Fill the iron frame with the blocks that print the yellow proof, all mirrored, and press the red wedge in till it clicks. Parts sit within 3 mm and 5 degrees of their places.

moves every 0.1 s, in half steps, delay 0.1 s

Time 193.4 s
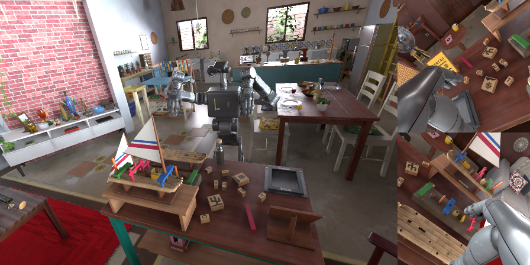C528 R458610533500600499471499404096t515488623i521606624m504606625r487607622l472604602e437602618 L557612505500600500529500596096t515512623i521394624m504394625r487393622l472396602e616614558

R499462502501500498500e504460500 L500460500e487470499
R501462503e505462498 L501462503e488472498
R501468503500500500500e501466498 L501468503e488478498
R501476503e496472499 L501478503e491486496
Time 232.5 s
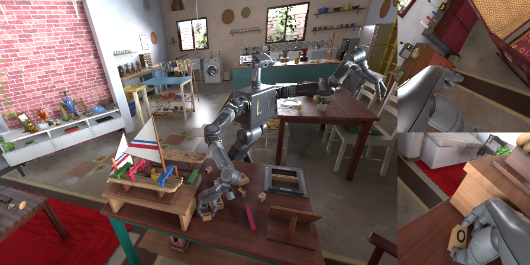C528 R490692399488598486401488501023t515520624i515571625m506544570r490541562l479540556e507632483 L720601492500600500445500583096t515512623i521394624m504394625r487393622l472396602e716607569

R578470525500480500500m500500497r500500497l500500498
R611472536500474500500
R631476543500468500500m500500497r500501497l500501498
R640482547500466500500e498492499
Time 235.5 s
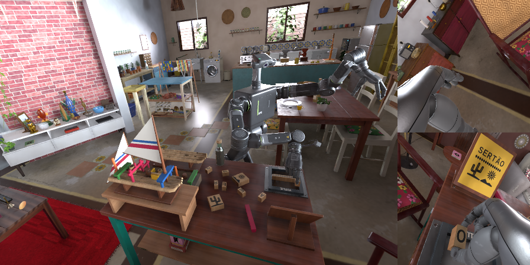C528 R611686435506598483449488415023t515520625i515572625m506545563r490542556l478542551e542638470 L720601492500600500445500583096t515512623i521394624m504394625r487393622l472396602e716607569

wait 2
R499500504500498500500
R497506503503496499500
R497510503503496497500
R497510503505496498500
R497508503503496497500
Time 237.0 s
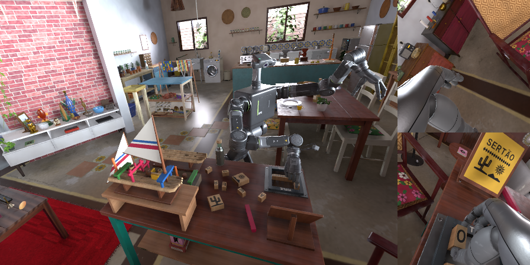C528 R611692435508599486452492412023t515520625i515572625m506545563r490542556l478542551e540640471 L720601492500600500445500583096t515512623i521394624m504394625r487393622l472396602e716607568

R501508498
R503508499
R503504497
hold
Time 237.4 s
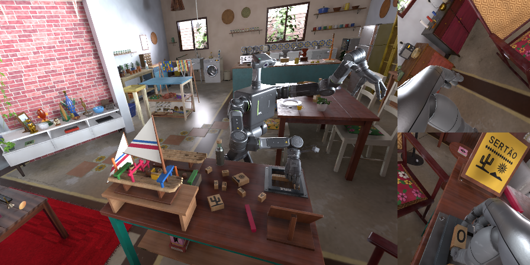C528 R611694434508599486452492412023t515520625i515572625m506545563r490542556l478542551e541641471 L720601492500600500445500583096t515512623i521394624m504394625r487393622l472396602e716607568

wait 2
Rt501507499i500494499r500501500
R497498501t501502500i500498500r500501500
R497496501t500499500i500501500r500499500
R496494499t500499500i500501500r500499500
R496490499t500498500i500502500
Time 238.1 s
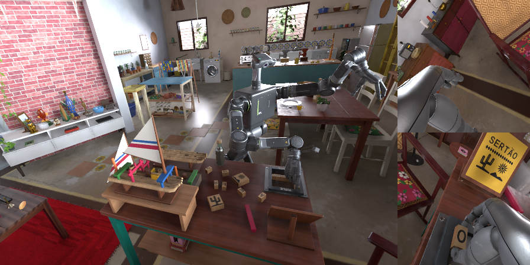C528 R611694434508599486453492412025t514518625i515573625m506545563r490542556l478542551e541641472 L720601492500600500445500583096t515512623i521394624m504394625r487393622l472396602e716607568

R498484499t500498500i500503500
R497478501t500495500i500506500m500500502r500500501l500499501
R497468501500498500500m500499506r500498503l501497503
R482450502501490503500t501498500i500504500r500499506l500499504
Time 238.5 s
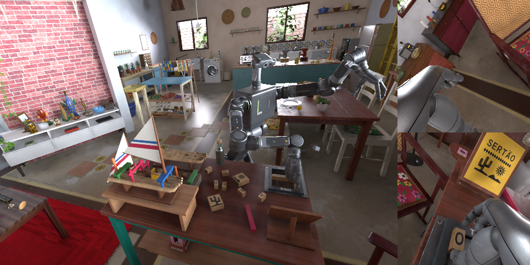C528 R611691434508599486452492412031t514515625i515577625m506544564r490542556l478542551e541640471 L720601492500600500445500583096t515512623i521394624m504394625r487393622l472396602e716607568

R463436503503480503500m500500506r500499504l501498506e450460502
R425440501505464508500m500500506r500500503e402450516
R392454502507446511500r500500502l500500503
R370472504508436514500m500500503r500500502l500500502
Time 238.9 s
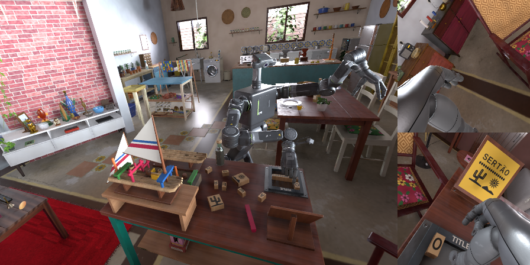C528 R601680434506599490469492405033t515514625i515580625m506544572r490540562l479539557e530633472 L720601492500600500445500583096t515512623i521394624m504394625r487393622l472396602e716607569

R366480505505434515500r500500502
R366488505502432516500m500500501r500500502
R366492503502432518500r500500502l501500501
R364496504500432517500r500500502
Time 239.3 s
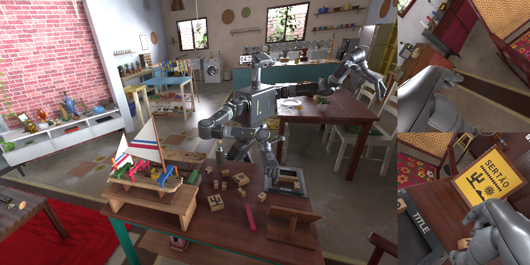C528 R574677434499600495515495401033t515514625i515580625m506544574r490540564l478539559e500625488 L719601492500600500445500583096t515512623i521394624m504394625r487393622l472396602e716607569

R366496505498434516500
R371498507494438515500
R382498506493442512500e452472587
R389500505493446512500e467480571
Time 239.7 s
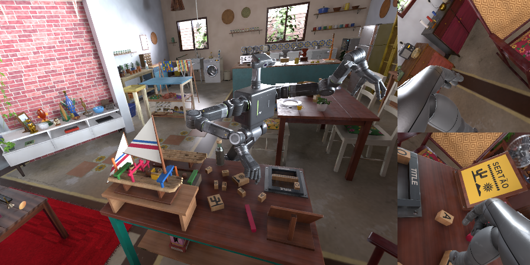C528 R548677435491599491556497417033t515514625i515580625m506544574r490540566l479539559e482617509 L720601492500600500445500583096t515512623i521394624m504394625r487393622l472396602e716607568

R392500504494450511500e475486559
R391502506492450510500e480494552
R388500507490450509500e482516547
R382502506490448509500e485532539
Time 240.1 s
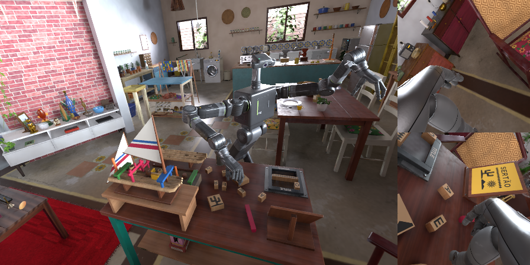C528 R525678435489598483581498441033t515514625i515580625m506544574r490540566l479539559e476614522 L720601492500600500445500583096t515512623i521394624m504394625r487393622l472396602e715607568

R379504508491448507500e491534524
R372508509491450507500
R372508509492454505500
R389508509492464503500
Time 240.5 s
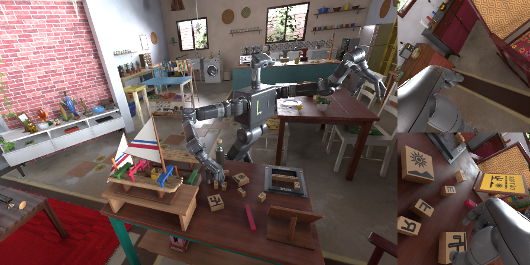C528 R500679436492596473596500471033t515514625i515580625m506544574r490540566l479539559e474620528 L720601493500600500445500583096t515512623i521394624m504394625r487393622l472396602e716607568

R415508508495474502500
R444506507497484503500
R466504504499492502500
R486500503
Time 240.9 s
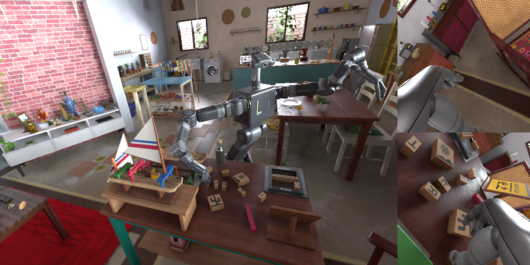C528 R485681437496595469599499487033t515514625i515580625m506544574r490540566l479539559e475622526 L720601493500600500445500583096t515512623i521394624m504394625r487393622l472396602e716607569

hold
hold
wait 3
R504498501
hold
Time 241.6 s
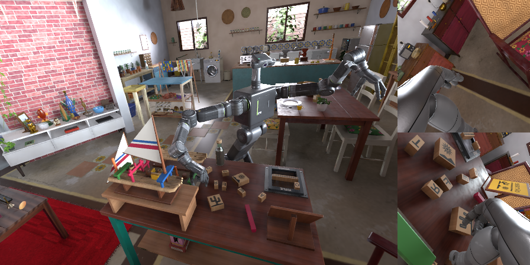C528 R483681437496595469599500487033t515514625i515580625m506544574r490540566l479539559e475622526 L720601493500600500445500583096t515512623i521394624m504394625r487393622l472396602e716607569

hold
hold
R495500502
R483504504500502500500
R467512509500504500500
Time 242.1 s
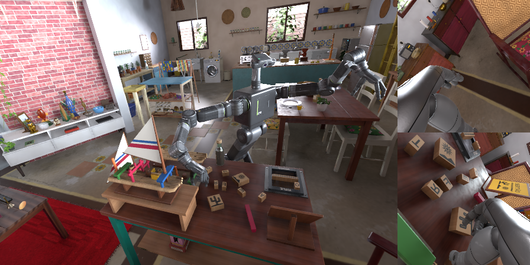C528 R483682437496595469599500487033t515514625i515580625m506544574r490540566l479539559e475622526 L720601493500600500445500583096t515512623i521394624m504394625r487393622l472396602e716607569

R453518512500506500500
R446524512500508500500
R449526511502506501500
R459530506504504500500
